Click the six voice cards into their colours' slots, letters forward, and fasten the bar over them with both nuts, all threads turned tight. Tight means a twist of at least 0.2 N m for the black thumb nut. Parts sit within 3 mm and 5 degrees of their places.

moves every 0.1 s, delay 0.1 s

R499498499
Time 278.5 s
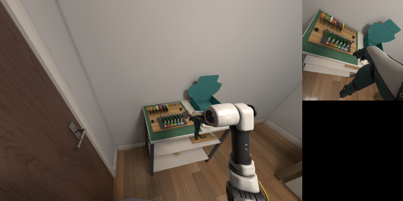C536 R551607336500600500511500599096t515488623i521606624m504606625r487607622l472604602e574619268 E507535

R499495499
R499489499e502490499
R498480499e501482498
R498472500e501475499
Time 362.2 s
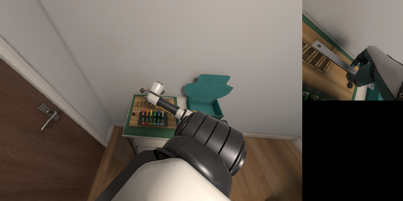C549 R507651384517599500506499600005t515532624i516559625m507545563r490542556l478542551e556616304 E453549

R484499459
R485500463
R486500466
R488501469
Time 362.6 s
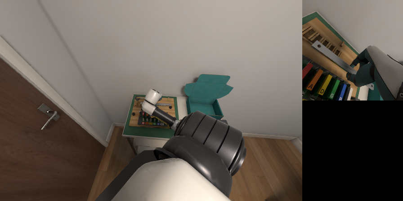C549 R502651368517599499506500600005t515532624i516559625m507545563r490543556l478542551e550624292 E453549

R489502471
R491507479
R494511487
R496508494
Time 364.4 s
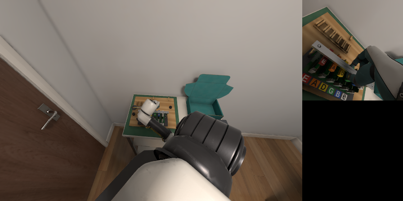C549 R498659359517599499506500600005t515532624i516559625m507545563r490543556l478542551e544630279 E453549

R499501500
hold
R499499499
hold
hold
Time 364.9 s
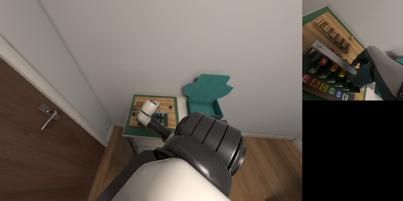C549 R498660359517599499506500600005t515532624i516559625m507545563r490543556l478542551e544630279 E453549

hold
R499499500
R498499500
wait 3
Rt501510497i502490497
Rt500499500i500499500
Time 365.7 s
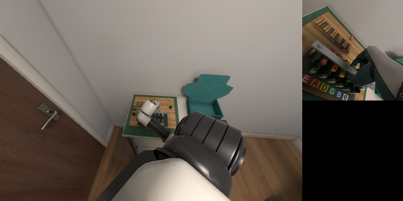C549 R498660359517599499506500600006t515532624i516559625m507545563r490543556l478542551e543630279 E453549

R499498500t500498500i500502500
R499497500t500496500i499504500
R499493500t500491500i499512500m500500502r500499502l500499501
R499488499t500488500i500514500m500497504r500496503l500500503
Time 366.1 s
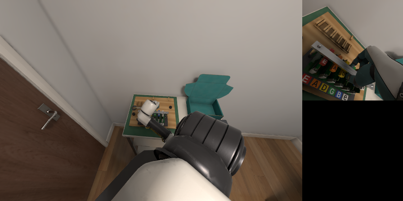C549 R498659360517599499506500600014t515526624i515565626m507545563r490543556l478541551e543630279 E453549

R499482499t500492500i500510500m500499505r500499505l500499504
R499478499m499500506r500499503
R499477499m499500506r500501505l501497504
R499478500m500500506l501498503
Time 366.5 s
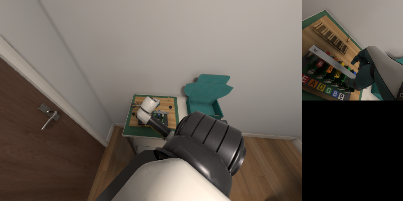C549 R498653359517599499506500600026t515518624i515575626m506544569r490541561l478540555e544629281 E453549

R499486500500500500500r500501503l501499503
R499494499m500500502r500500502
hold
Rr500499501
hold
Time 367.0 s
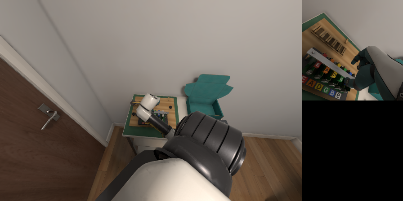C549 R498648359517599499506500600026t515518624i515575626m506543574r490541565l479539559e544629284 E453549

Rt500497501i501505501m500500504
Rt500488501i501514501m499503520
Rt500478500i504520500m498523541
Rt500475498i506524497m500555543r500500501
Rt500482498i506517498m501553527
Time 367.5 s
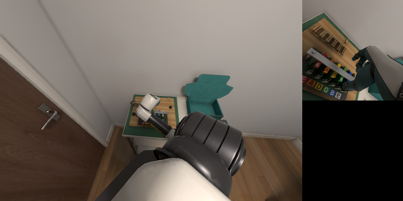C549 R498648359517599499506500600070t515497625i519597626m504568618r490540566l479539559e544629284 E453549

Ri505509498m502538507
Rt500497499m501516500
hold
B499501499
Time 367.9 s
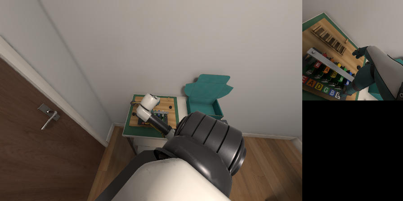C549 R498648359517599499506500600096t515488623i524606624m506606625r490540566l479539559e544629284 E453549

B492505495
B480511487
B468518479
B461523474
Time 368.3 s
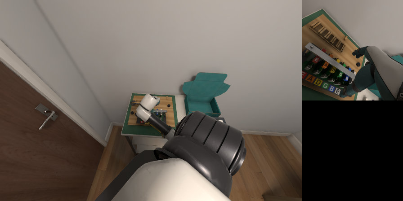C550 R499649358517599498506501600096t515488623i524606624m506606625r490540566l479539559e544629283 E453549

B461523474
B468518479
B481510488
R496503509
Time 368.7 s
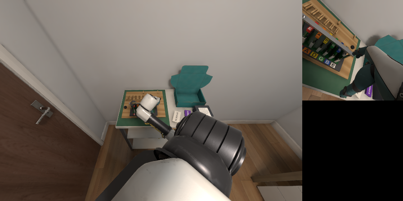C549 R497647361516599500506499600096t515488623i524606624m506606625r490540566l479539559e542629289 E453549

hold
hold
hold
hold
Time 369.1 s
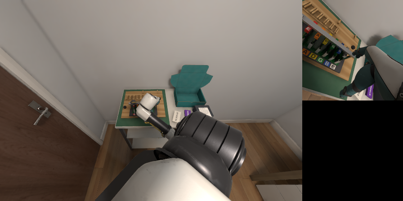C549 R499649359517599499506500600096t515488623i524606624m506606625r490540566l479539559e545628282 E453549

hold
hold
hold
hold
